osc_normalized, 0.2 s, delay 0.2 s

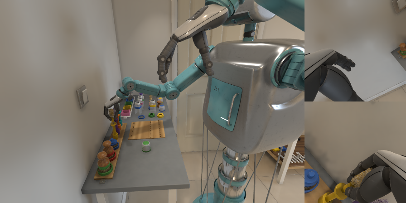R 622 -281 156, 6 -1 -100, 100 -3 6, 7, tips 15 35 124, 23 56 125, 6 57 125. L 396 231 492, 0 0 -100, -100 0 0, 96, tips 15 12 123, 21 -106 124, 4 -106 125. Base. Camera 550 569 570, -18 -91 -37, -98 22 -5

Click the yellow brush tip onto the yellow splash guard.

[-0.005, 0.005, -0.026, 0.000, 0.000, 0.000, 1.00, -0.001, 0.019, -0.006, 0.001, -0.008, -0.004, 0.004, -0.009, 0.000, 0.000, 0.000, 0.000, 0.000, 0.000, 0.000, -1.00, 0.000, 0.000, 0.000, 0.000, 0.000, 0.000, 0.000, 0.000, 0.000, 0.000, 0.000, 0.000]
